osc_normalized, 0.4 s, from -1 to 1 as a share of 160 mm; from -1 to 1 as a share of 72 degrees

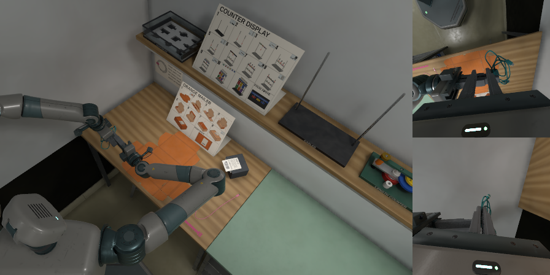R 638 -57 1143, 73 68 1, 0 1 -100, 5. L 589 -63 1154, 14 -15 -98, 72 69 -1, 28. Base. Camera -154 -392 2308, 57 -10 -82, -1 -99 11

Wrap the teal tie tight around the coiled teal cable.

[0.005, 0.004, -0.001, -0.002, 0.001, 0.028, 1.00, 0.025, 0.025, 0.020, 0.006, 0.002, 0.028, 0.56, 0.000, 0.000, 0.000]
